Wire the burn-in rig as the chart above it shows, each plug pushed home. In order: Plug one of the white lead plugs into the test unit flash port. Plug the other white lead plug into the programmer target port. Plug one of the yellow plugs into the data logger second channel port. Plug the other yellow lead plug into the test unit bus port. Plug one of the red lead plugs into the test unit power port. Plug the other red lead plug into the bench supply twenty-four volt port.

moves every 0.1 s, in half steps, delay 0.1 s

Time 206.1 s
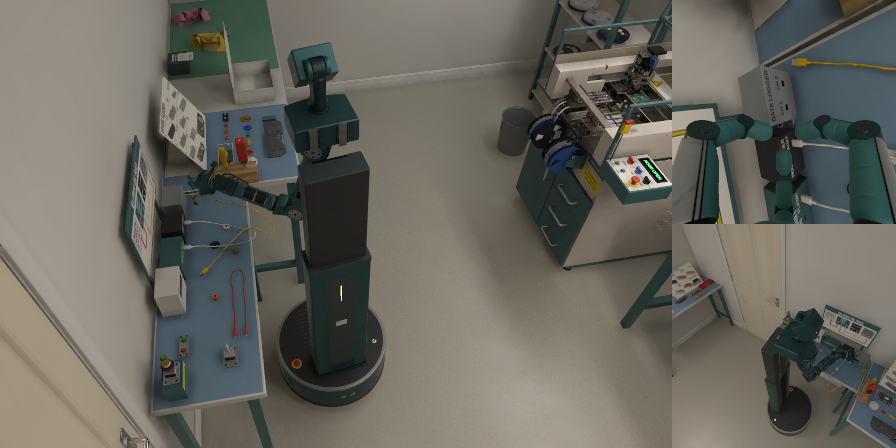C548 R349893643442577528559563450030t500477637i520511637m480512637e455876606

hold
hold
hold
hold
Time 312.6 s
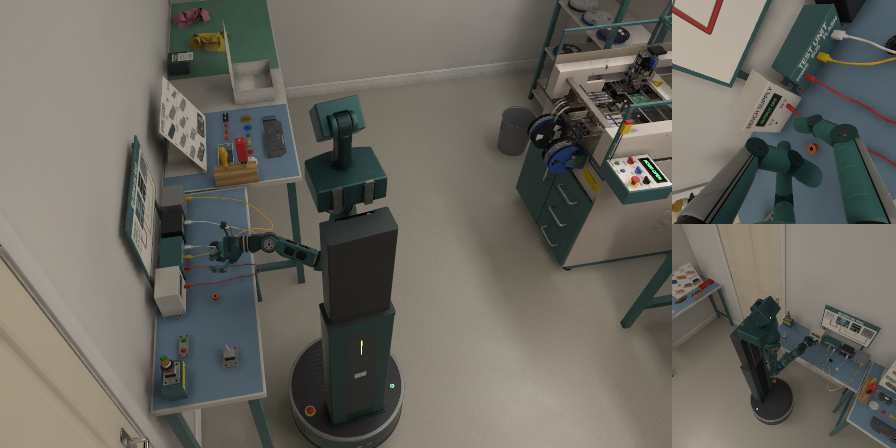C548 R377887552422562497561578513035t500528611i521512652m479512652e497880545

R500502500t500472533i526515504m474515504
Rt500472521i526515501m474515501
Rt500466517i525514498m476514498
Rt500460515i521512498m480512498
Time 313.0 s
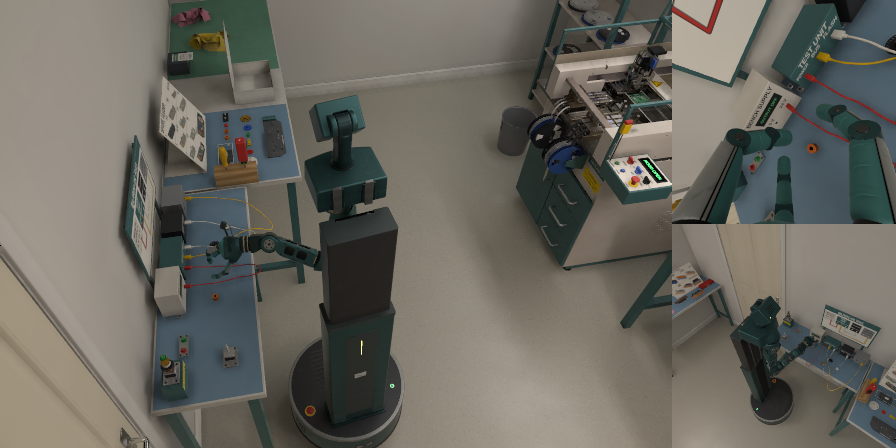C548 R377887552422562497561578513069t500493648i552530655m447531655e497880545

Rt500452512i515508498m486508498
Rt500453504i511506498m489506498
Rt500458496i509505498m491505498
Rt500467492
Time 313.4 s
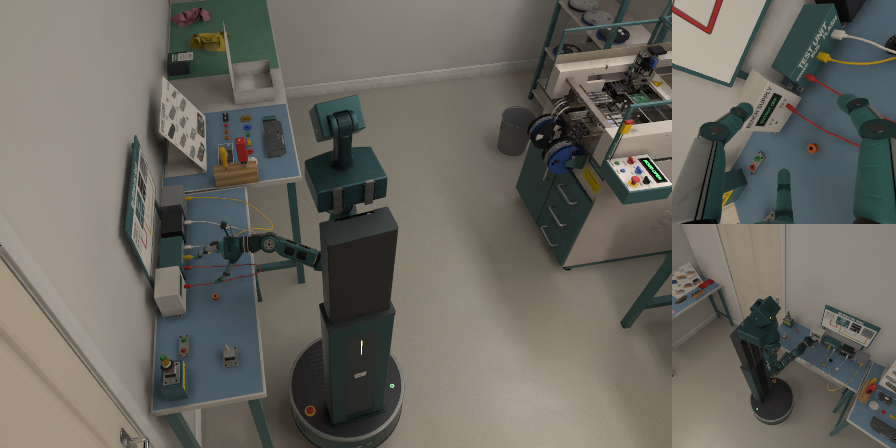C548 R377887552422562497561578513133t500435659i569540653m431540653e497880545

Rt500479493
hold
Rt500497499
hold
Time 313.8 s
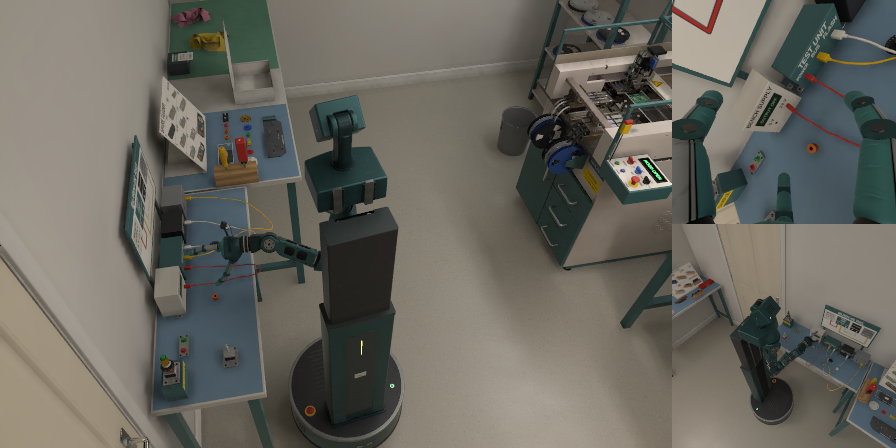C548 R377887552422562497561578513148t500414652i573542652m427542652e497880545

Rt500501500
Rt500501500
hold
hold
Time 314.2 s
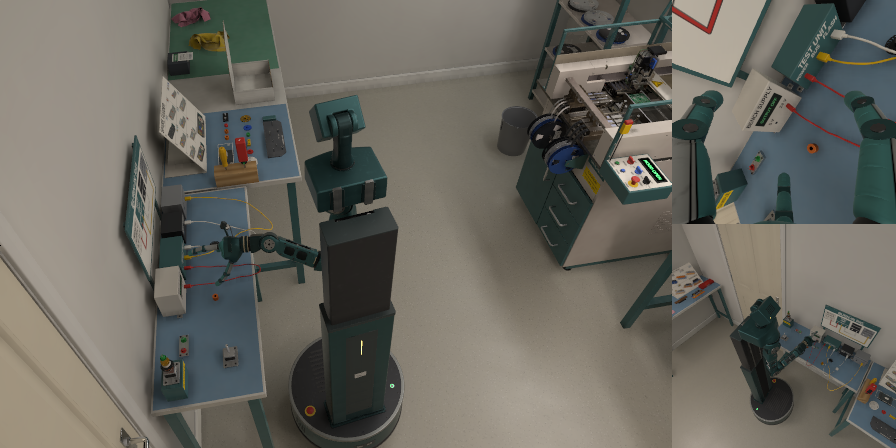C548 R377887552422562497561578513148t500416652i573542652m427542652e497880545

hold
hold
hold
hold
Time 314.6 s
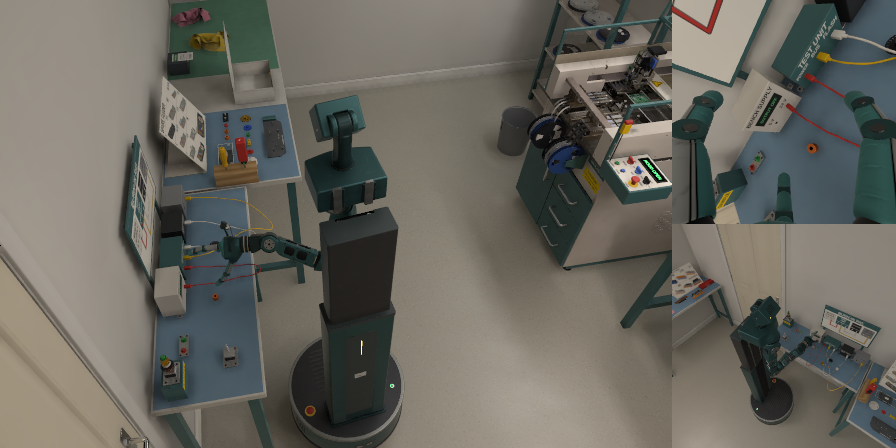C548 R377887552422562497561578513148t500416652i573542652m427542652e497880545

done
